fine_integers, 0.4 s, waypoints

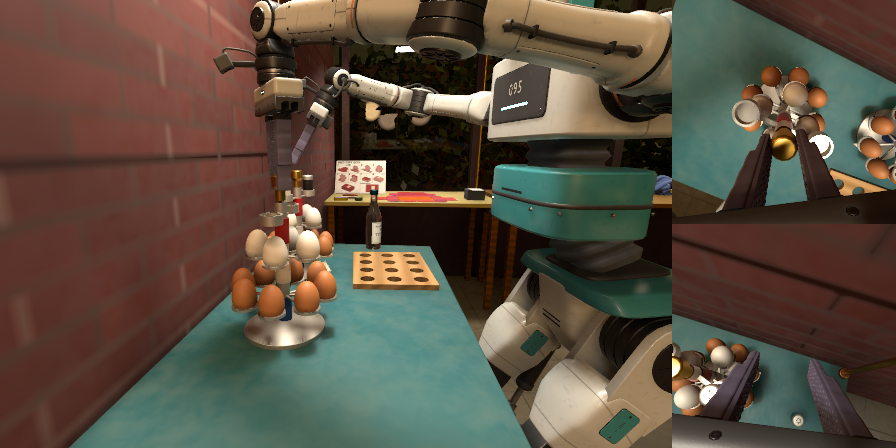R 611 -360 313, 50 2 -87, 5 -100 1, 59. L 586 73 282, 0 0 -100, 45 -89 0, 30. Base. Camera 483 698 339, 1 -98 -21, -100 0 -1
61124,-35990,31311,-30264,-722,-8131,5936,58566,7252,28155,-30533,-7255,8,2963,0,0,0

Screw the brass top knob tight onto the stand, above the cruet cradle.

61139,-36017,31269,-30265,-720,-8123,5936,58660,7256,28051,-30886,5574,-4,0,-5,0,-1
